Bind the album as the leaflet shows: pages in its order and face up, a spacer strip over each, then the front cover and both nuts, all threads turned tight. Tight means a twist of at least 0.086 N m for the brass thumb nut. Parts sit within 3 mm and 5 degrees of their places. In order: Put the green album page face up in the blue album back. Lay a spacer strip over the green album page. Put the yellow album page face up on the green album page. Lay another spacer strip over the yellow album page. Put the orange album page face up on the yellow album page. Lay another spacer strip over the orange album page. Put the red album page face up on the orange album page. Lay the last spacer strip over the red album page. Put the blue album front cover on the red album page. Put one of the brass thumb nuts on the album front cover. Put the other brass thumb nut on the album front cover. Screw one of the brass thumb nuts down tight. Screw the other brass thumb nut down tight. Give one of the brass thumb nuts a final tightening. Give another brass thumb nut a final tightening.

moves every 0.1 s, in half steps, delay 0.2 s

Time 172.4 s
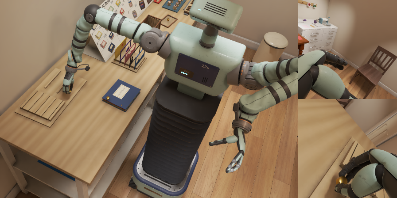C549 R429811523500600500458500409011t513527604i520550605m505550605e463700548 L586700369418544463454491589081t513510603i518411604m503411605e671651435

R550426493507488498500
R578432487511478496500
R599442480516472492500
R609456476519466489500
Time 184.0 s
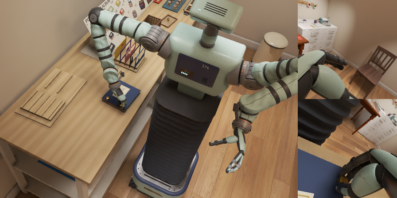C549 R502815507500600500558501418009t514528604i521549605m505549605e467710558 L586700369418544463454491589081t513510603i518411604m503411605e671651435

R503502502
R505500504
R502498507t499511496i498494498
R501498506
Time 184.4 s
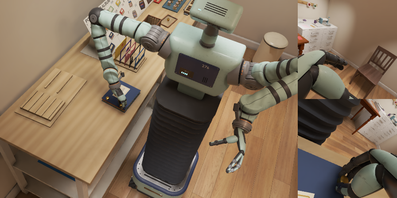C549 R502815507499600500558501418009t514528604i521549605m505549605e467710558 L586700369418544463454491589081t513510603i518411604m503411605e671651435

hold
R502496507
R500496507
R500500503
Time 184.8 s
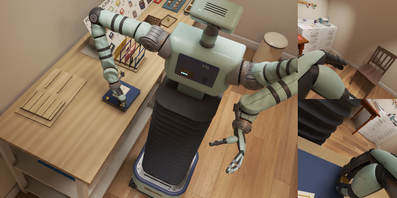C549 R502815508500600500558501418009t513528604i520550605m505550606e468710559 L586700369418544463454491589081t513510603i518411604m503411605e671651435

R500502500
R500502500
hold
R501500498
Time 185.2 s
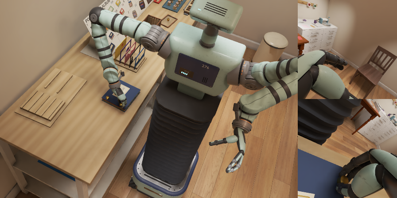C549 R502815508500600500558500418009t513528604i520549605m505549605e468710559 L586700369418544463454491589081t513510603i518411604m503411605e671651435

R502498501
R500498503
hold
R500500503
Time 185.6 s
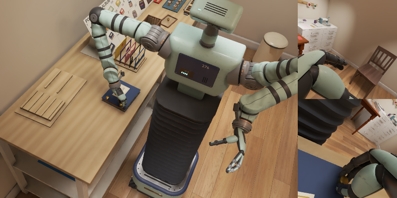C549 R502815508500600500558500418009t513527604i520549605m505549605e468710559 L586700369418544463454491589081t513510603i518411604m503411605e671651435

R500502503
R502502501
hold
R502498504
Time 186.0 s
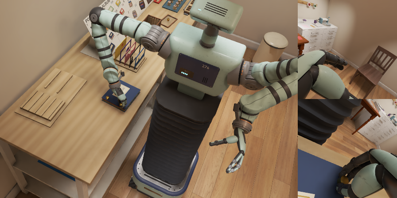C549 R502815508500600500558500418009t513527604i520549605m505549605e468710559 L586700369418544463454491589081t513510603i518411604m503411605e671651435

hold
R502500501
R502502501
hold
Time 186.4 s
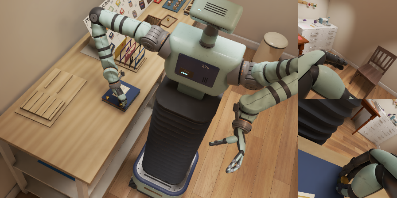C549 R502815508500600500558500418009t513527604i520549605m505549605e468710559 L586700369418544463454491589081t513510603i518411604m503411605e671651435

R502502501
hold
R505498504
R503498502
R502502501
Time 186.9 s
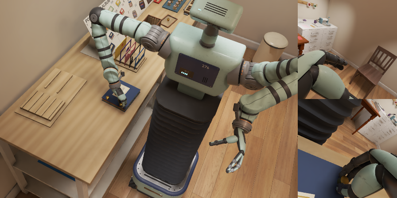C549 R502816508500600500558500418009t512527604i520549605m505549605e468710559 L586700369418544463454491589081t513510603i518411604m503411605e671651435

R502502501
R502502501
Rt501511497
R504500501
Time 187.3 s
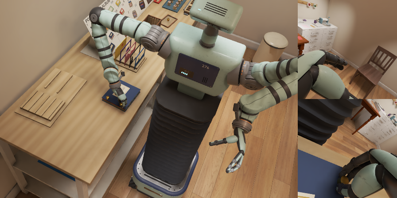C549 R503816508500600500558501418009t512527604i520549605m505549605e468710559 L586700369418544463454491589081t513510603i518411604m503411605e671651435

R504498501
hold
R502500501
R502502501
hold
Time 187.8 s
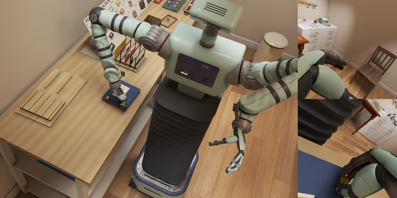C549 R503815508500600500558501418009t512527604i520548605m505549605e468710559 L586700369418544463454491589081t513510603i518411604m503411605e671651435

R502502501
R506500499
R506498499
R502500501
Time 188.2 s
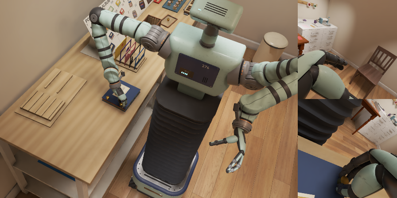C549 R503816508499600500558501418009t512527604i520548605m505549605e468710559 L586700369418544463454491589081t513510603i518411604m503411605e671651435

hold
R500502503
hold
R502502501
R503500500
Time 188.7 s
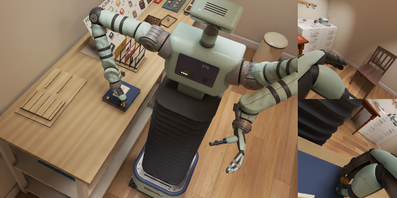C549 R503816508500600500558501418009t512527604i520548605m505549605e468710559 L586700369418544463454491589081t513510603i518411604m503411605e671651435

R504500498
R503500500
R502500501
hold
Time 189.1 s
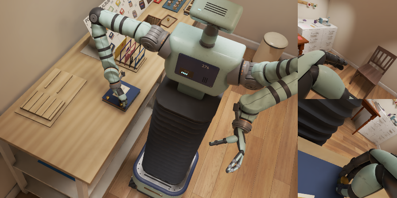C549 R503816508500600500558501418009t512526604i520548605m505549605e467710559 L586700369418544463454491589081t513510603i518411604m503411605e671651435

hold
hold
R503500500
R504498495
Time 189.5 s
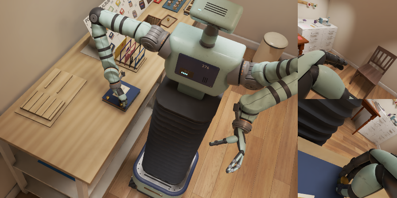C549 R503815508499600500558501418009t512526604i520548605m505549605e468710559 L586700369418544463454491589081t513510603i518411604m503411605e671651435

R505498496
R505496494
R503494492
R501496496
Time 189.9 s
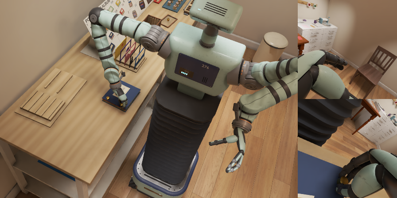C549 R503815508500600500558501418009t512526604i520548605m505548605e467710558 L586700369418544463454491589081t513510603i518411604m503411605e671651435

hold
R498494499
R500496500
R500500500
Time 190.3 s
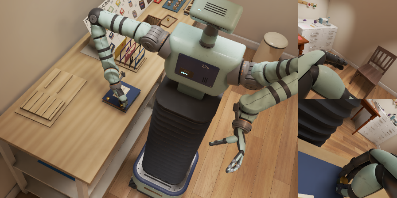C549 R503815507500600500558501418010t512526604i520549605m505549605e467710558 L586700369418544463454491589081t513510603i518411604m503411605e671651435

R502502501
R502502501
R502502501
hold
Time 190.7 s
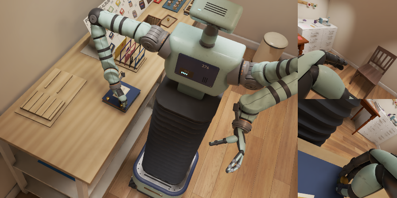C549 R503815506500600500558500418009t512527604i520549605m505549605e467711558 L586700369418544463454491589081t513510603i518411604m503411605e671651435

R499498502
R496498502
hold
R499496502
R496496502
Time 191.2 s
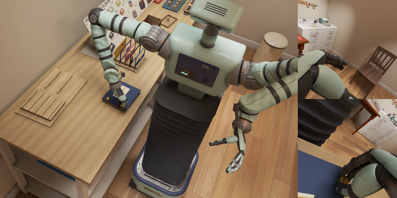C549 R503815507500600500558500418009t513527604i520549605m505549605e467710558 L586700369418544463454491589081t513510603i518411604m503411605e671651435

R496500502
R499502502
R502502501
hold
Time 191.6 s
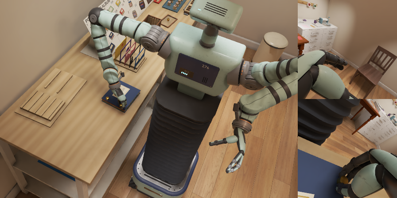C549 R502815507500600500558500418009t513527604i520549605m505549605e467710558 L586700369418544463454491589081t513510603i518411604m503411605e671651435

R503500502
R500498503
hold
R500498503
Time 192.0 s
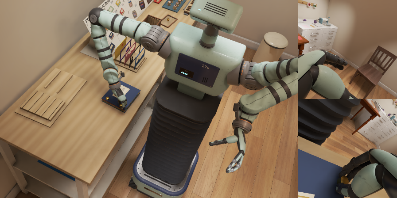C549 R502815507500600500558500418009t513527604i520549605m505549605e467710558 L586700369418544463454491589081t513510603i518411604m503411605e671651435

R501496506
R498496506
R499500504
R502502501
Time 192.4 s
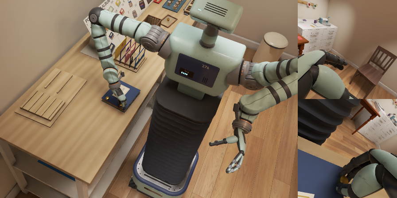C549 R502815507500600500558500418009t513527604i520549605m505549605e467710558 L586700369418544463454491589081t513510603i518411604m503411605e671651435

R502502501
R502502501
R503500500
R502496501
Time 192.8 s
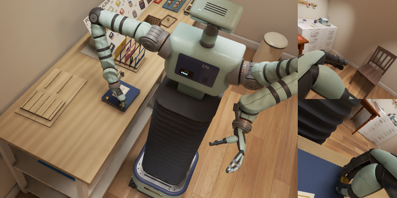C549 R502816507500600500558500418009t513527604i520549605m505549605e467710558 L586700369418544463454491589081t513510603i518411604m503411605e671651435

R500498503
R500500503
R500502503
hold
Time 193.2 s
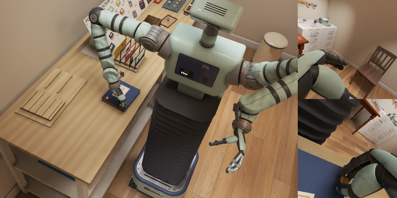C549 R502815507500600500558500418009t513527604i520549605m505549605e467710559 L586700369418544463454491589081t513510603i518411604m503411605e671651435

R502502501
R500502503
R500498507
hold
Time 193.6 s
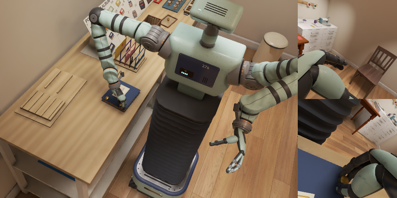C549 R502816507500600500558500418009t513527604i520549605m505549605e467710559 L586700369418544463454491589081t513510603i518411604m503411605e671651435

hold
hold
R504500501500532500500
R504500501500566500500
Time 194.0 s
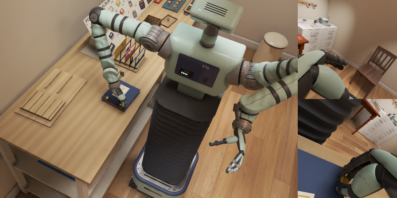C549 R502815508500600500558500418009t513527604i520549605m505549605e468710559 L586700369418544463454491589081t513510603i518411604m503411605e671651435

R505500504500580500500
R503500502500594500500t503512496i499496498
R502500504500592500500t502508498i500497499m500497499e599562591
R502500504500556503500t501502500i500499500m500499500
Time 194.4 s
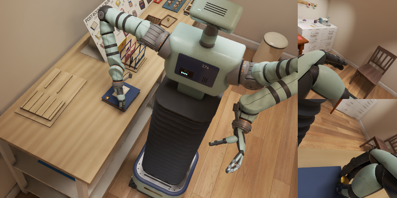C549 R502815508501600501513501401009t511527604i520548605m505549605e477716573 L586700369418544463455491589081t513510603i518411604m503411605e671651435

Rt500499500i499500500m500500499
Rt500498500i499501500m500501500
Rt500497500i500502500m500502500
Rt500497500i500502500m500503500
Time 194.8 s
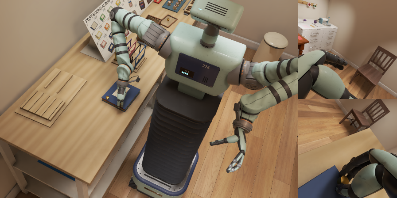C549 R502815508500600501478501402012t512526604i520550605m505551605e490724584 L586700369418544463455491589081t513510603i518411604m503411605e671651435

Rt500493500i500508500m500509500
Rt500491500i500510500m500511500
Rt501490500i500511500m500510500
R500498500i500509500m500503500
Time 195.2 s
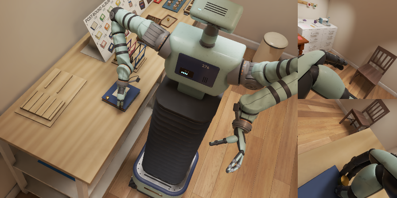C549 R502816508500600501478501402020t512522604i520554605m505556605e491724585 L586700369418544463455491589081t513510603i518411604m503411605e671651435

Rt501495500i500502500
Ri500498500m500498500
hold
Rt501500500
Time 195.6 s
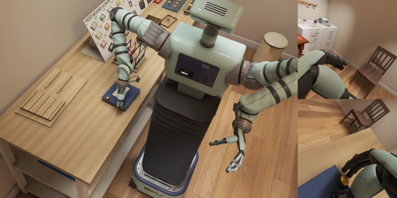C549 R502816508500600501478501402035t513515604i520563605m505561605e491724585 L586700369418544463454491589081t513510603i518411604m503411605e671651435

Rt500501500
R500490500
R497464498t500502500
R490442493497500500500t500504500
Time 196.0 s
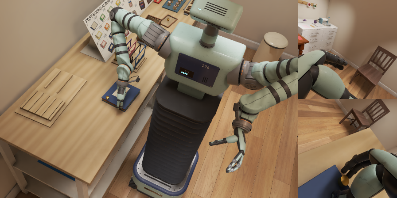C549 R502815508500600501478501402033t513514604i520560605m505560605e490724585 L586700369418544463454491589081t513510603i518411604m503411605e671651435

R478440476490500500500
R475452453481500498500
R500474427471500498500
R524492415466500499500
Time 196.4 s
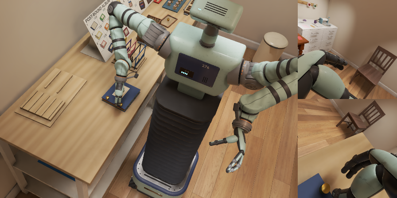C549 R498804502501600493478494403030t513518604i520560605m505560605e487715584 L586700369418544463454491589081t513510603i518411604m503411605e671651435

R529498429468500498500
R522498451478500499500
R514498475488500499500
hold
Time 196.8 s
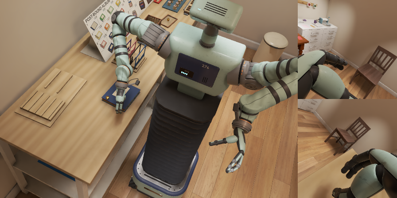C549 R502803488501597474478475406030t513518604i520560605m505560605e493730584 L586700369418544463454491589081t513510603i518411604m503411605e671651435

hold
R500498500
hold
B500500499
B499501492
B497503482
